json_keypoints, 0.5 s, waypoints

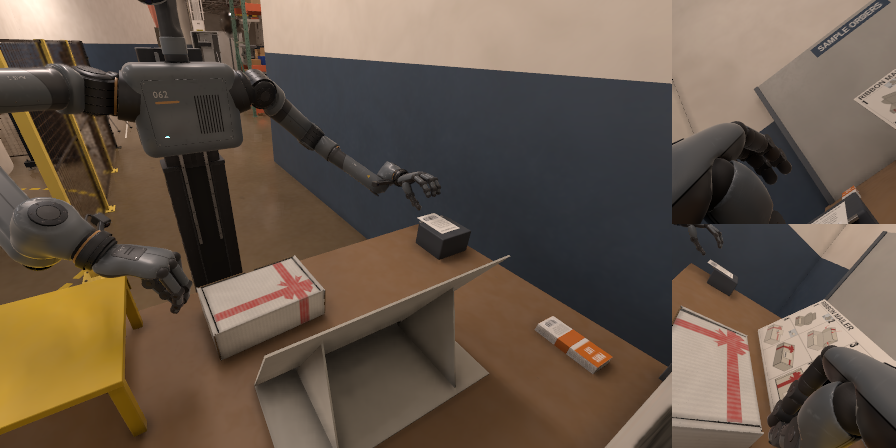R 623 -148 161, 12 23 -96, 46 85 26, 0, tips 16 39 123, 24 49 124, 6 50 124, -13 51 121. L 492 609 127, 84 -7 -54, -54 1 -84, 59, tips 17 -9 124, 27 -84 125, 6 -85 125, -16 -85 121. Base. Camera 1132 -127 563, -74 46 -50, 52 86 2
{"right": {"points": [608.0, -176.1, 276.3, 618.1, -156.7, 157.9, 627.3, -139.7, 163.2], "thumb": [16.0, 38.6, 123.5], "index": [23.7, 49.2, 124.4], "middle": [5.6, 49.8, 124.3], "ring": [-12.9, 51.1, 121.1]}, "left": {"points": [391.0, 617.6, 191.8, 470.6, 609.8, 94.1, 513.1, 608.7, 160.7], "thumb": [16.6, -9.1, 123.7], "index": [26.9, -84.0, 124.7], "middle": [5.6, -84.9, 124.5], "ring": [-16.0, -84.8, 121.2]}, "base": [0.0, 0.0, 0.000]}

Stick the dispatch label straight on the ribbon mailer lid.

{"right": {"points": [608.0, -176.4, 276.2, 618.1, -157.0, 157.8, 627.3, -140.0, 163.1], "thumb": [16.9, 42.0, 122.5], "index": [23.7, 51.3, 124.5], "middle": [5.6, 49.1, 124.1], "ring": [-13.4, 51.0, 121.1]}, "left": {"points": [389.2, 623.0, 190.5, 468.9, 615.9, 92.7, 511.5, 614.6, 159.7], "thumb": [16.7, -8.5, 123.7], "index": [26.9, -84.2, 124.7], "middle": [5.6, -84.5, 124.5], "ring": [-16.3, -85.2, 121.2]}}
